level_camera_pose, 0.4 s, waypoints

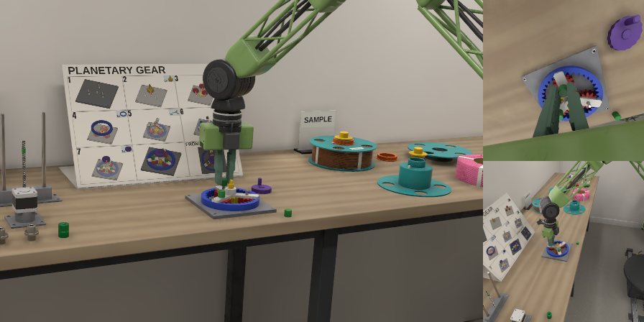R -13 485 1638, 0 100 0, 94 0 34, 15. Base. Camera 521, 1 25 97, 100 -6 0
R497621660500600500594500534015 B500500500

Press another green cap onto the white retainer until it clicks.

R497624660500600500594500534000
